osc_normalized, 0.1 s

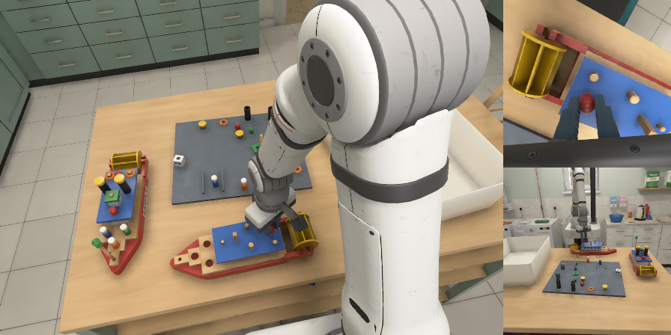R 386 78 109, 0 0 -100, -52 86 0, 18. Base. Camera 49 156 796, 60 -8 -79, -18 -98 -5

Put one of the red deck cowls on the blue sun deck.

[0.002, 0.001, -0.014, 0.008, -0.011, 0.000, 1.00, 0.000, 0.000, 0.000]
